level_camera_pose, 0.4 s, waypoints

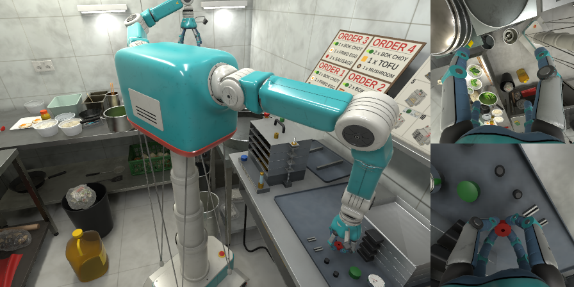R 390 704 503, -1 100 0, -30 0 95, 21, tips 0 -15 123, 17 0 123, 0 19 123, -18 0 123. L -141 210 1408, 0 100 0, 68 0 -73, 126, tips 0 73 123, 73 0 123, 0 -73 123, -73 0 123. Base. Camera 746, -1 52 86, 100 2 0
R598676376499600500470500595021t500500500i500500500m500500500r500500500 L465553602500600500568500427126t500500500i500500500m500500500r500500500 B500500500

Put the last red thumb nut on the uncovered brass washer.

R603676384500600500463500593006t500512494i487500494m501483491r516500492 L466553601500600500568500427126 B501503459
